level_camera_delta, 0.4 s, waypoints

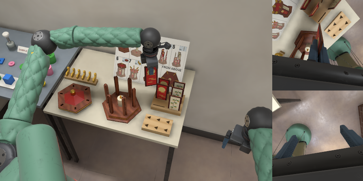R 363 896 435, 0 100 0, 87 0 -50, 110. L 55 937 879, 4 100 1, 16 0 -99, 3. Base. Camera 1236, -1 78 63, 100 2 0

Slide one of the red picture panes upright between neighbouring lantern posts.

R500501500500500500500 L403469520501463497497 B500500500
